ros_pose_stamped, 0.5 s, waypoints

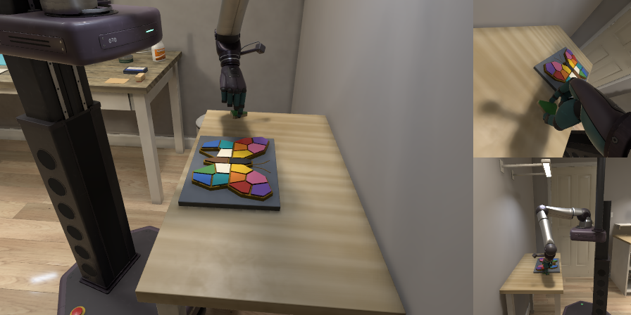R 295 301 59, 0 0 -100, 54 -84 0, 14, tips 15 26 125, 15 66 126, 6 44 71, -10 40 62, -21 40 56. Base. Camera 614 -515 444, -31 78 -54, 93 38 2
pose: {position: {x: 0.2945, y: 0.3009, z: 0.0593}, orientation: {x: -0.959, y: -0.283, z: -0.001, w: 0.002}}
gripper: {position: 0.0140}
thumb: {thumb_x: 0.0150, thumb_y: 0.0262, thumb_z: 0.1246}
index: {index_x: 0.0152, index_y: 0.0662, index_z: 0.1257}
middle: {middle_x: 0.0060, middle_y: 0.0441, middle_z: 0.0706}
ring: {ring_x: -0.0096, ring_y: 0.0401, ring_z: 0.0622}
little: {little_x: -0.0208, little_y: 0.0395, little_z: 0.0564}
base: {forward: 0.0000, left: 0.0000, turn_left: 0.000}

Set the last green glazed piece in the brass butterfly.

pose: {position: {x: 0.3261, y: 0.2677, z: 0.0702}, orientation: {x: -0.805, y: -0.594, z: -0.002, w: -0.001}}
gripper: {position: 0.0004}
thumb: {thumb_x: 0.0158, thumb_y: 0.0355, thumb_z: 0.1227}
index: {index_x: 0.0163, index_y: 0.0564, index_z: 0.1236}
middle: {middle_x: 0.0061, middle_y: 0.0442, middle_z: 0.0648}
ring: {ring_x: -0.0095, ring_y: 0.0410, ring_z: 0.0567}
little: {little_x: -0.0211, little_y: 0.0406, little_z: 0.0532}
